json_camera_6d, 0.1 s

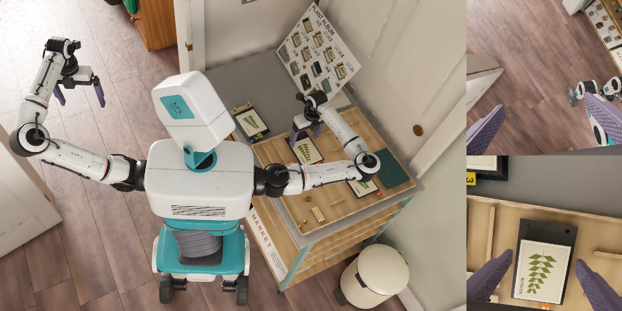R 294 -67 1716, -4 52 85, 91 -34 25, 102. L -530 -188 1452, -4 52 85, 100 4 3, 128. Base. Camera 1476, 4 -52 -85
{"right": {"position": [0.294, -0.067, 1.716], "rotation": [-0.422, -0.782, 0.459, 0.906, -0.340, 0.252], "gripper": 0.102}, "left": {"position": [-0.530, -0.188, 1.452], "rotation": [0.021, -0.853, 0.521, 0.999, 0.040, 0.025], "gripper": 0.128}, "base": [0.000, 0.000, 0.000]}

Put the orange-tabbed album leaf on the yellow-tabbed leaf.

{"right": {"position": [0.294, -0.058, 1.731], "rotation": [-0.422, -0.782, 0.459, 0.905, -0.341, 0.253], "gripper": 0.102}, "left": {"position": [-0.530, -0.188, 1.452], "rotation": [0.021, -0.853, 0.522, 0.999, 0.040, 0.026], "gripper": 0.128}, "base": [0.000, 0.000, 0.000]}
